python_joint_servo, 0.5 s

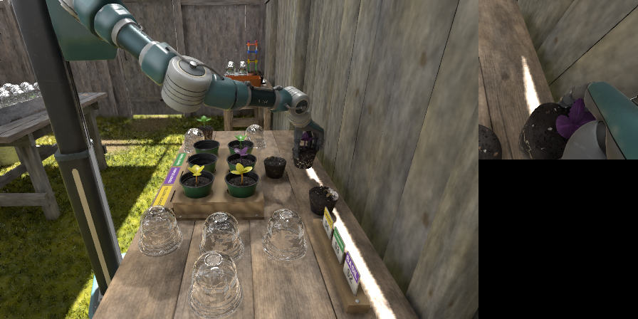R joints 43 42 -50 62 72 -41 -20, 652 -284 101, 2 1 -100, 91 42 2, 69, tips 15 7 124, 21 92 126, 4 91 125, -13 87 121, -28 87 110. Torso joints 853. Base. Camera 153 -1007 470, 31 85 -43, 94 -34 -1
arm.servo_j([0.749, 0.741, -0.876, 1.087, 1.251, -0.724, -0.356])
arm.gripper.move(0.069)
arm.move_thumb(0.015, 0.007, 0.124)
arm.move_index(0.021, 0.092, 0.126)
arm.move_middle(0.004, 0.091, 0.125)
arm.move_ring(-0.013, 0.087, 0.121)
arm.move_little(-0.028, 0.087, 0.110)
torso.move(0.853)
base.move(0.000, 0.000, 0.000)

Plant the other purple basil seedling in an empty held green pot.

arm.servo_j([0.685, 1.018, -0.837, 1.617, 1.176, -0.860, -0.039])
arm.gripper.move(0.054)
arm.move_thumb(0.015, 0.014, 0.124)
arm.move_index(0.021, 0.088, 0.126)
arm.move_middle(0.005, 0.088, 0.125)
arm.move_ring(-0.013, 0.087, 0.122)
arm.move_little(-0.028, 0.089, 0.109)
base.move(0.000, 0.000, -0.001)
